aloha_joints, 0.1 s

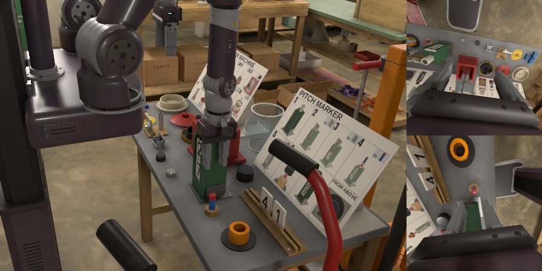R joints -14 33 41 107 -4 0 -73, 329 -123 169, -1 0 -100, -100 -2 1, 38. L joints -3 -2 8 139 0 34 3, 290 176 401, 0 0 -100, 0 100 0, 94. Torso joints 854. Base. Camera -76 -965 743, 35 81 -47, 92 -38 4
[-0.052, -0.028, 0.148, 2.426, 0.000, 0.598, 0.052, 1.00, -0.241, 0.568, 0.713, 1.875, -0.078, -0.003, -1.274, 0.40, 0.854, 0.000, 0.000, 0.000]

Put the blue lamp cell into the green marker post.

[-0.054, 0.003, 0.090, 2.457, -0.001, 0.595, 0.054, 1.00, -0.237, 0.597, 0.963, 1.604, -0.100, -0.016, -1.256, 0.40, 0.854, 0.000, 0.000, 0.000]
